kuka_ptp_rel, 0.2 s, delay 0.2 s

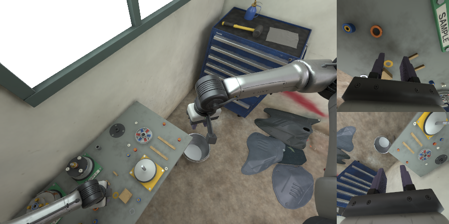R joints 99 56 -106 129 -92 80 -98, 399 -230 347, 0 0 -100, 16 99 1, 35. L joints 62 46 -115 109 49 -61 -25, 359 239 44, 2 6 -100, 97 -26 0, 40. Torso joints 490. Base. Head -24 59. Camera 222 -28 824, 47 -21 -85, -41 -91 0

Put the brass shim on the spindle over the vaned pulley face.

L: PTP_REL {A1 -1.16, A2 0.02, A3 1.53, A4 1.55, A5 -0.46, A6 -1.99, A7 6.54}
